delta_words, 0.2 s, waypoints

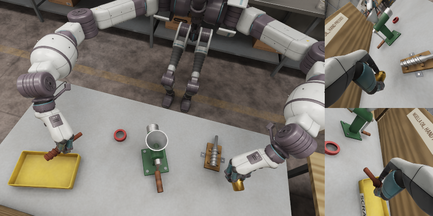R -340 723 271, -28 93 -22, 67 3 -74, 11, tips 22 39 153, 23 84 155, 9 55 78. L 337 731 164, 5 96 -28, 98 0 18, 16, tips 22 -33 153, 23 -83 154, 9 -56 78. Base. Camera 1659, 6 84 54, 100 -7 0

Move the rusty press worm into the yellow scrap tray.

R left 33 down 19 near 31 tipnear 2 cw 8 tipleft 2 close 11t502524492i504476493m500499500 L up 2 away 1 tipaway 0 close 15t502474493i504524493m500500500 B500500500
